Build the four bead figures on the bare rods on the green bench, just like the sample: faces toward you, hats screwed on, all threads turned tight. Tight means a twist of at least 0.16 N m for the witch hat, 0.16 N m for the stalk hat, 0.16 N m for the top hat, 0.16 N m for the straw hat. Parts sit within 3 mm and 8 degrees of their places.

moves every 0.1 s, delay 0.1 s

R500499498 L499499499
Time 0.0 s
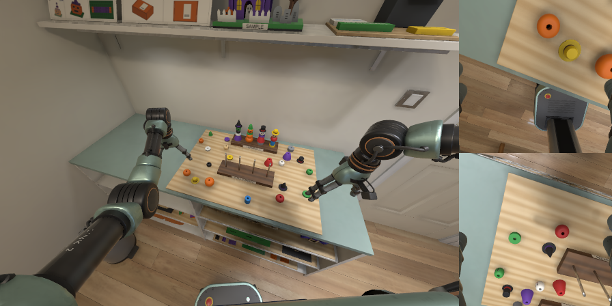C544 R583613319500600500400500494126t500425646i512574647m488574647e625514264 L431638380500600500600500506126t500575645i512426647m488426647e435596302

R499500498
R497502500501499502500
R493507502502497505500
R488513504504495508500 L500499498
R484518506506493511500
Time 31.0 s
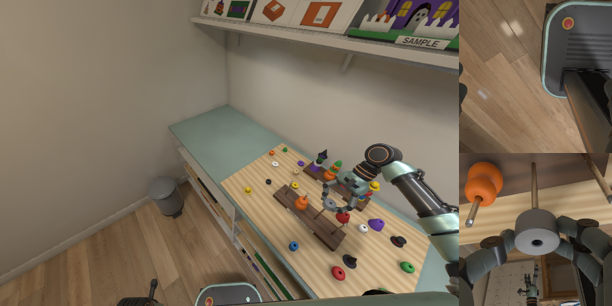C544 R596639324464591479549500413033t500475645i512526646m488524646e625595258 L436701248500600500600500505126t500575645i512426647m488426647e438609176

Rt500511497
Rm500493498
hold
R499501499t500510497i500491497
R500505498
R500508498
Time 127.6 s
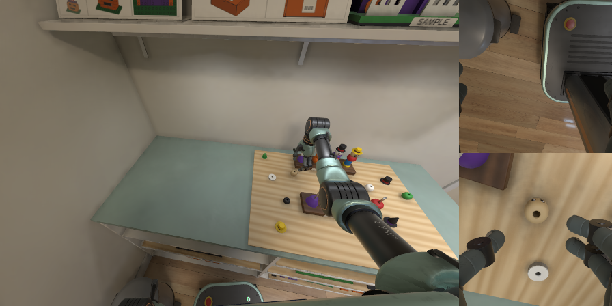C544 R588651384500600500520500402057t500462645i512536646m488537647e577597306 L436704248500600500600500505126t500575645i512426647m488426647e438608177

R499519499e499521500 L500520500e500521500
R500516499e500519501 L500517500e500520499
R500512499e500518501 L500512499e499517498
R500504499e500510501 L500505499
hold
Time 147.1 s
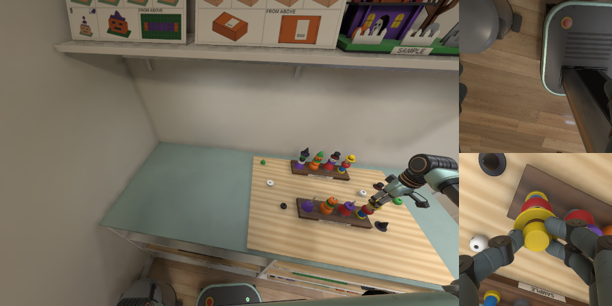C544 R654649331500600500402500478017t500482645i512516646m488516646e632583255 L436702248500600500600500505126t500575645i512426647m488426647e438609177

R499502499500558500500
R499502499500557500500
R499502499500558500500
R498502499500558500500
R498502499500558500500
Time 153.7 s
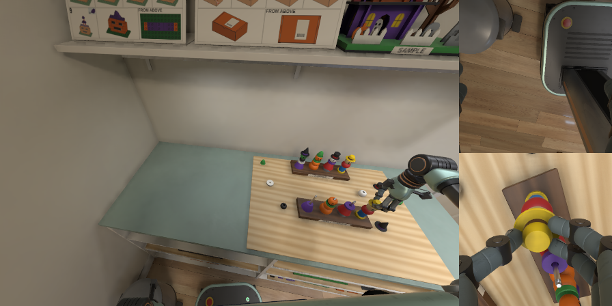C544 R654650331500600500456500410021t500480646i512519647m488519647e631583255 L436702248500600500600500505126t500575645i512426647m488426647e437609176

Rt500515494i500489496m500490496
Rt500521491i500485494m500485494
R499499499500501500500t500518492i500487495m500487495
R499499499500517500500t500518492i500486494m500487495
R500499499500540500500t500517493i500486495m500488496
R500499498500554500500
R499499498500556500500
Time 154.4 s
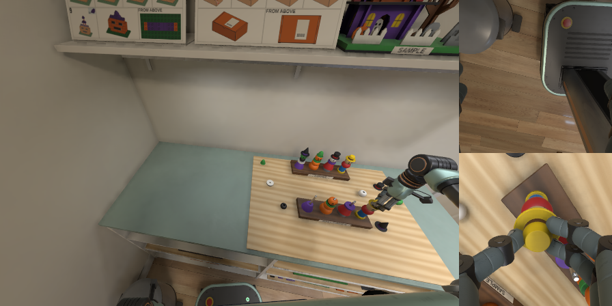C544 R654650331499600500425500433018t500482645i512518646m488517646e631583255 L436702248500600500600500505126t500575645i512426647m488426647e437609176

R499499498499557500500
R499499498499557500500i500487495
R498499498500557500500t500516493m500489496
R498499498500558500500
R498499499500557500500
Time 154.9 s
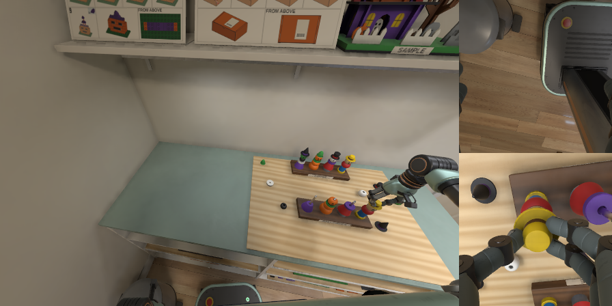C544 R654650330500600500405500533018t500482645i512517646m488517646e632583255 L435702248500600500600500505126t500575645i512426647m488426647e437609176

R498499499500558500500
R498499499500556500500
R498499499500557500500
R498499499500558500500
R498499500500557500500
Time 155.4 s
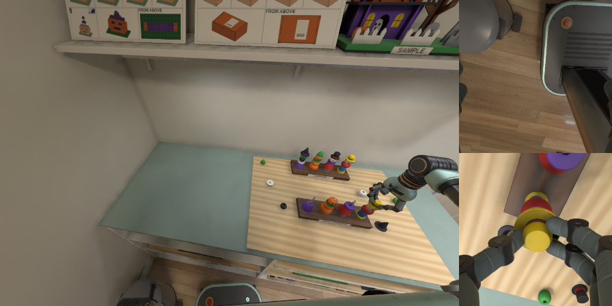C544 R654650330500600500473500596018t500482645i512518646m488517646e632582254 L435702248500600500600500505126t500575645i512426647m488426647e437609177

R498499500500558500500
R498499500500558500500
R498499500500557500500
R498499501500557500500
R499499501500557500500
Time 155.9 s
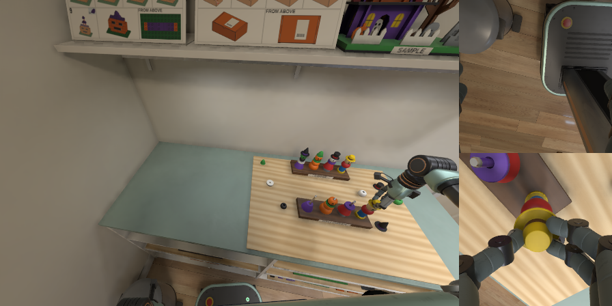C544 R654650330500600500578500562018t500482645i512518646m488517646e632582254 L435702248500600500600500505126t500575645i512426647m488426647e437609177

R499499501500557500500
R499499501500558500500
R499499501500558500500
R500499501500557500500
R500499500500557499500
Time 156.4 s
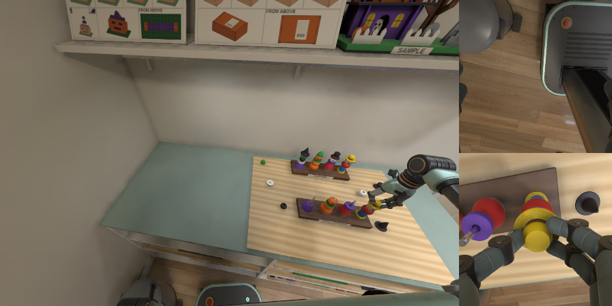C544 R653650331499600500593500462018t500482645i512518646m488517646e631583255 L436702248500600500600500505126t500575645i512426647m488426647e438609177

R500499500500558499500
R500499500500557500500
R500499500500558500500
R500499500500547500500
R500499499500524500500
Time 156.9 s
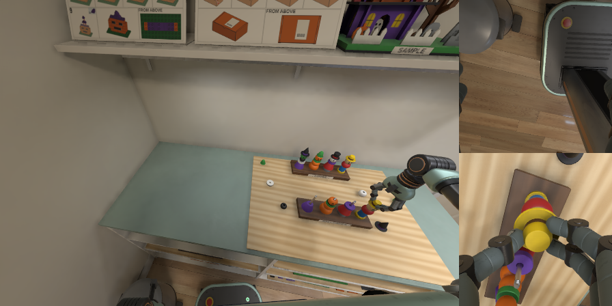C544 R654650331500600500513500401018t500482645i512518646m488517646e631584255 L436702248500600500600500505126t500575645i512426647m488426647e438609176

hold
hold
R499499499500498499500t500514494i500489496m500491497
R499498499500497499500t500505498i500496499m500497499
R500498499500497500500t500499500i500501500m500501500
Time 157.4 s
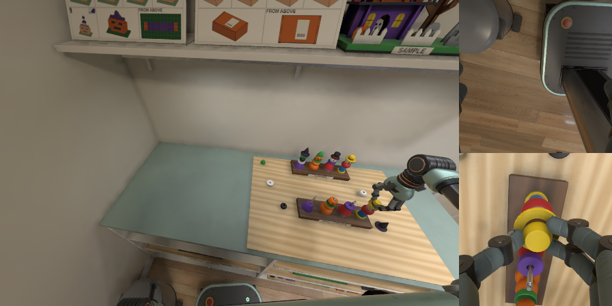C544 R654650331500600500502500400018t500482645i512518646m488517646e631584255 L436702248500600500600500505126t500575645i512426647m488426647e438609176

R500498499500494500500t500498500i500502500m500502500
R499499500500475500500t500497500i500503500m500503500
R499499500500455500500t500497500i500504500m500503500
R498499499500445500500i500503500m500503500
R498498499500444500500
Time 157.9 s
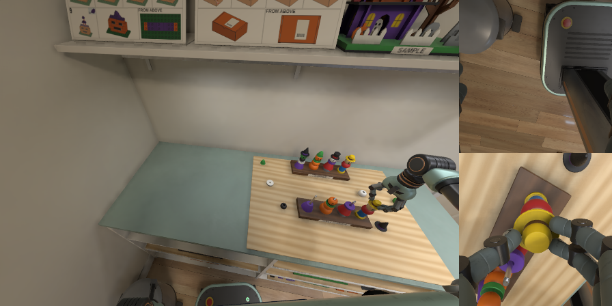C544 R654650331500600500538500407025t500478645i512521646m488520646e631584255 L436702248500600500600500505126t500575645i512426647m488426647e437609176

R498498499500443500500t500499500m500502500
R498499499501443500500t500499500
R499499499500444500500
R499499498500443500500
R499499499500444500500
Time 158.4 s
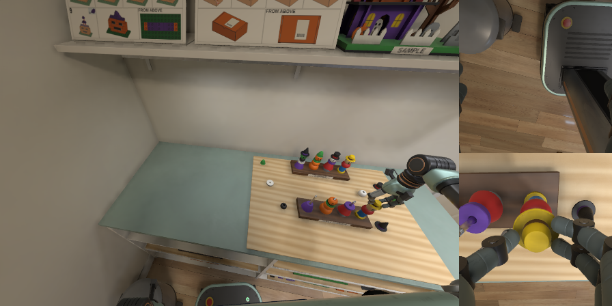C544 R654650331500600500600500498029t500476646i512523646m488523646e631583255 L436702248500600500600500505126t500575645i512426647m488426647e437609177

R499499499500444500500i500501500
R499499499500444500500
R500499498500443500500
R500498499500444500500
R500498499500443500500
